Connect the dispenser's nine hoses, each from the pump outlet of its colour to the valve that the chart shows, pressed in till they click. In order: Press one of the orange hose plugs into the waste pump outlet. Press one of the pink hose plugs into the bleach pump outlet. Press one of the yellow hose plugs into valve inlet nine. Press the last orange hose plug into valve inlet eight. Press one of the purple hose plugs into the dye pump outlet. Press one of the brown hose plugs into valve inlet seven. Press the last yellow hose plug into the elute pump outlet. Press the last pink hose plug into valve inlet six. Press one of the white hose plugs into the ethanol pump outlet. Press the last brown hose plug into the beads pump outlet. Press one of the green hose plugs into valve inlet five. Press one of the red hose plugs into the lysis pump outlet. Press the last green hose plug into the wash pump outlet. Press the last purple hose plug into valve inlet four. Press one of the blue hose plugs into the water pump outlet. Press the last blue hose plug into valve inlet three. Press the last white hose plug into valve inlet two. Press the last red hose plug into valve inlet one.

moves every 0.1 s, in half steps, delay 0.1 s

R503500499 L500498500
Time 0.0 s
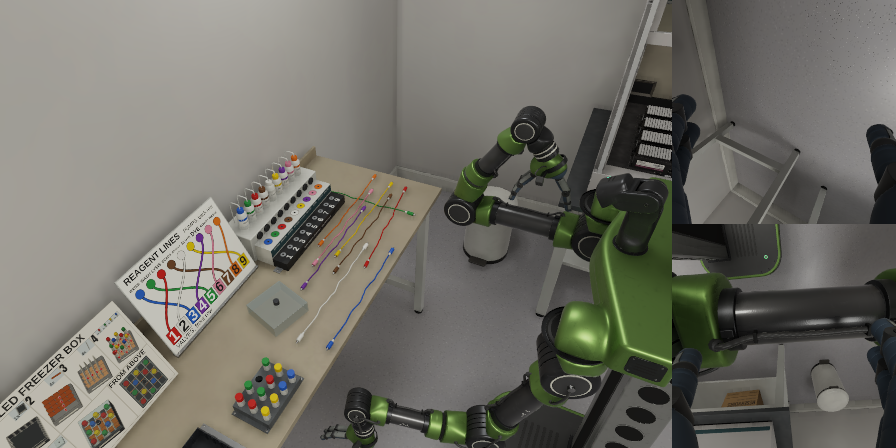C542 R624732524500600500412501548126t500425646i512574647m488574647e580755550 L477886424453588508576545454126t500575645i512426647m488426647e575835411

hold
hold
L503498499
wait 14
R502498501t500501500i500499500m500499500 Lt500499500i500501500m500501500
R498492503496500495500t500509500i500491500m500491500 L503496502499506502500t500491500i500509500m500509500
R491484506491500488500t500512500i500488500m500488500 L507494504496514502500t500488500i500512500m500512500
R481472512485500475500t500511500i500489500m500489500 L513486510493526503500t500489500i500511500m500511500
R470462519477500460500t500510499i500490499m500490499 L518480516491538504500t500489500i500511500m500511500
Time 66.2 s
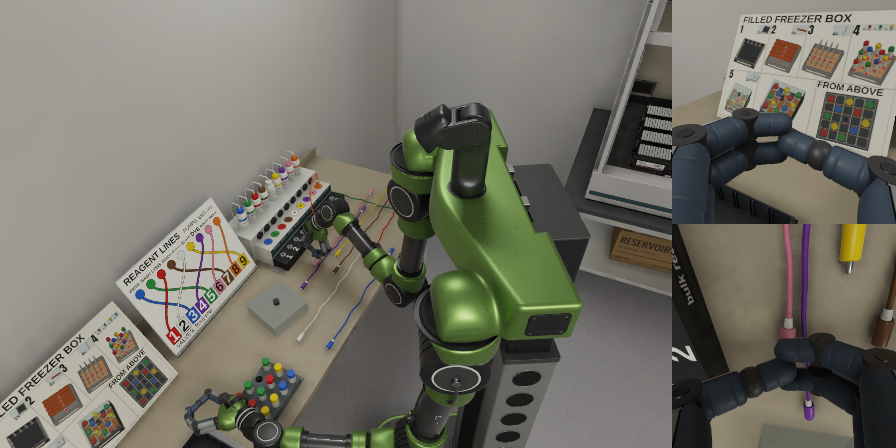C542 R457820568489599493588506452000t500499623i512503628m488501628e530784496 L384791408400502508508507599000t500505628i512496631m488496631e524783378

hold
hold
Rt500499500i500500499m500500499
Rt500509493i500492495m500492494
Rt500517485i500486490m500485489
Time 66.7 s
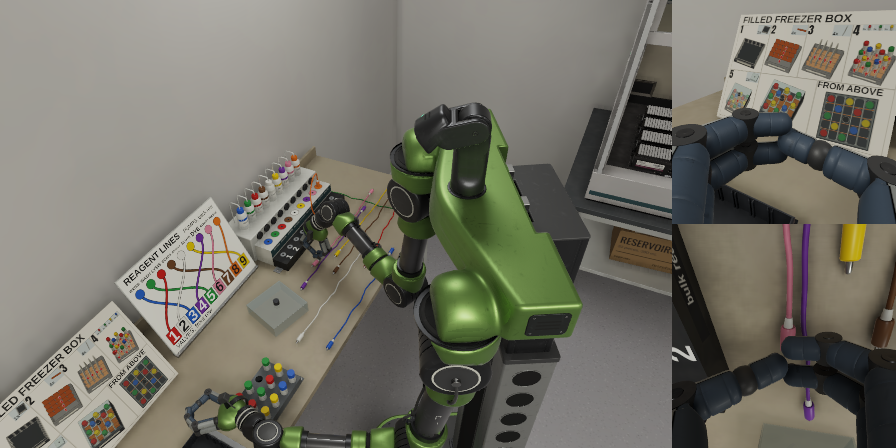C542 R457820568489599493588506452000t500494627i512507630m488506631e530784496 L384791408400502508508507599000t500505628i512496631m488496631e524783378

Rt500518485i500485490m500484489
Rt500511492i500491495m500490494
Rt500507495i500494497m500493497
Rt500502497i500499499m500498499
Rt500490502i500509502m500510502
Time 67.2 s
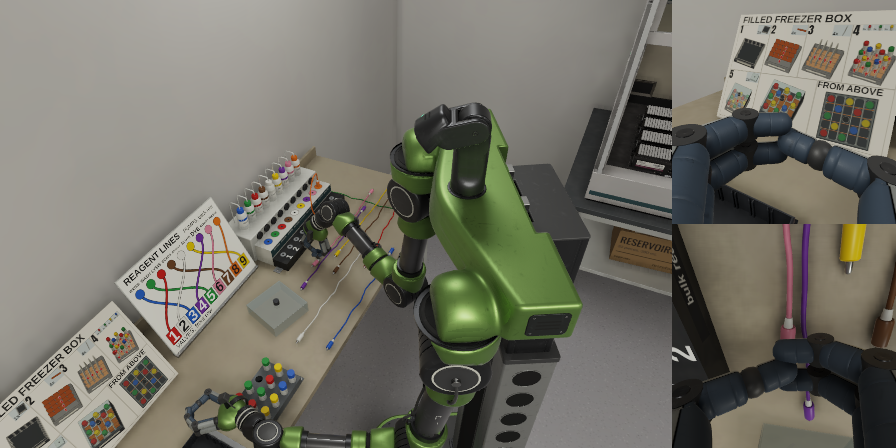C542 R457820568489599493588506452000t500500623i512502627m488501627e530784496 L384791408400502508508507599000t500505628i512496631m488496631e524783378

Rt500479505i500518504m500520504
Rt500478505i500518504m500521504
Rt500485504m500514503
Rt500494502i500505501m500506501
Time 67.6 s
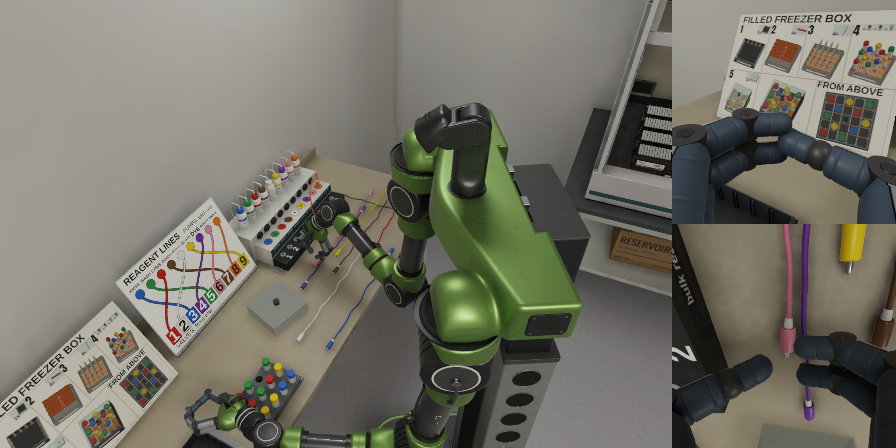C542 R457820568489599493588506452020t500481627i512517631m488518631e530784496 L384791408400502508508507599000t500505628i512496631m488496631e524783378

Rt500499501m500501500
Rt500501501
Rm500499500
hold
Ri500499500
hold
R503490499t500501501
R503480499m500499499
R503480499
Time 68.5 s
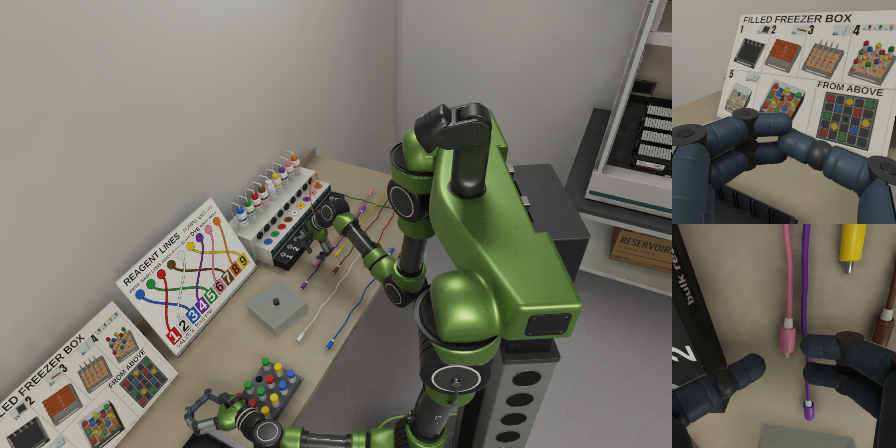C542 R457820567489599493588506452024t500479629i512519631m488520631e530784496 L384791408400502508508507599000t500505628i512496631m488496631e524783378

R503486499
Rm500499500
hold
hold
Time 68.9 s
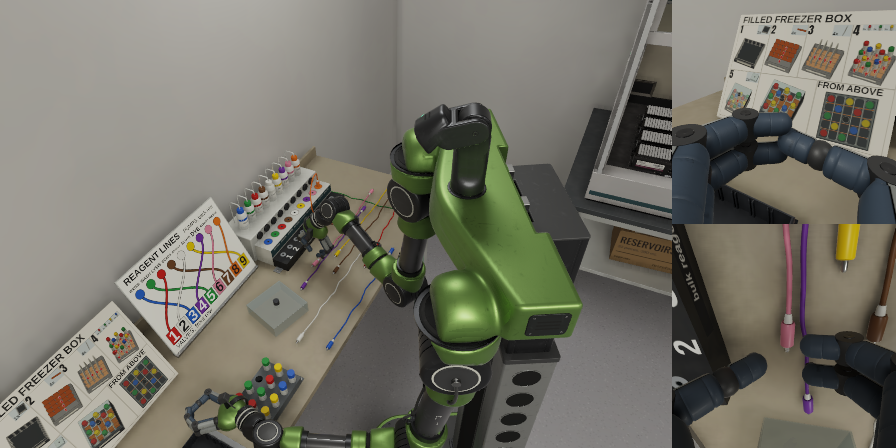C542 R457817568489599493587506452023t500479630i512519631m488520631e529784496 L384791408400502508508507599000t500505628i512496631m488496631e524783378

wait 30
R501504482497498489500
R501510468495494478500
R499514455493492470500
R499516448492490467500
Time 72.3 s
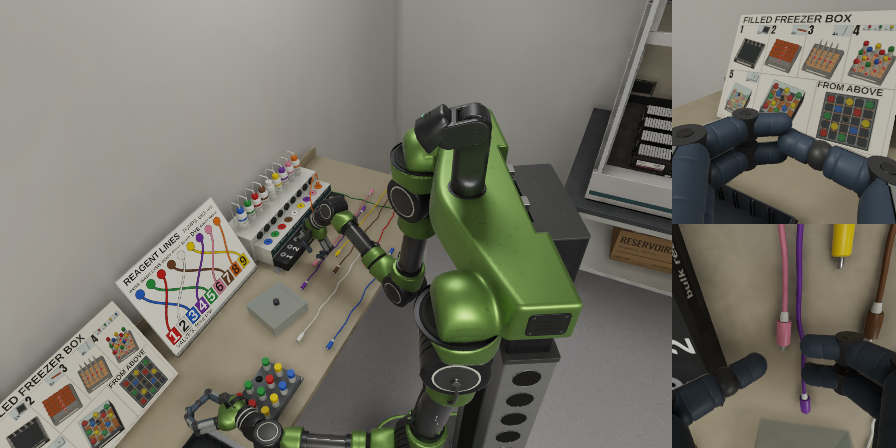C542 R457818566494599492588502453023t500479630i512519631m488519631e529783497 L384791408400502508508507599000t500505628i512496631m488496631e524783378

R500518446492490467500
R501520449494490468500
R501530463496494476500
R501538479497496486500
